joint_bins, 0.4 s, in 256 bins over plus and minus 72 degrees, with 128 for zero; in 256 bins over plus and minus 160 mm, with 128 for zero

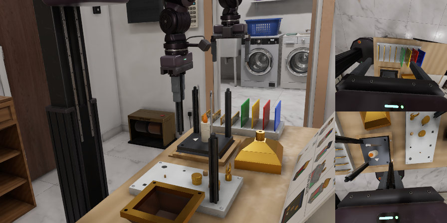R joints 79 23 -110 101 -67 -15 -13, 384 -58 164, 0 0 -100, 0 -100 0, 16. L joints 95 57 -118 107 -67 -4 48, 432 279 227, 0 0 -100, 100 0 0, 110. Torso joints 945. Base. Camera 758 -798 376, -47 83 -29, 88 47 -6

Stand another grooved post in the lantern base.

122 120 126 119 132 125 127 0 128 128 128 128 128 128 128 255 128 128 128 128
